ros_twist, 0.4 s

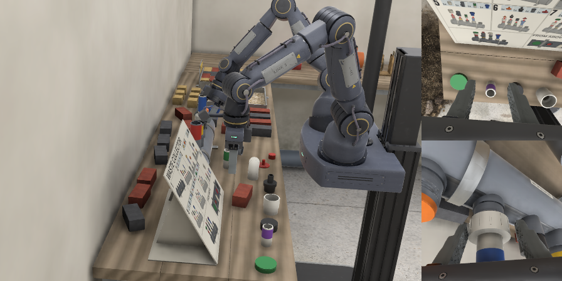R 556 -187 153, 41 36 -84, -66 75 -1, 65. L 421 460 252, 0 0 -100, 0 -100 0, 43. Base. Camera 415 1753 859, 5 -92 -38, -100 -7 5

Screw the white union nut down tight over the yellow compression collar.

right_twist: {linear: {x: 0.002, y: -0.001, z: -0.002}, angular: {x: 0.00, y: 0.00, z: 1.09}}
right_gripper: {position: 0.065}
left_twist: {linear: {x: 0.000, y: 0.000, z: 0.000}, angular: {x: 0.00, y: 0.00, z: 0.00}}
left_gripper: {position: 0.043}
cmd_vel: {linear: {x: 0.000, y: 0.000}, angular: {z: 0.000}}
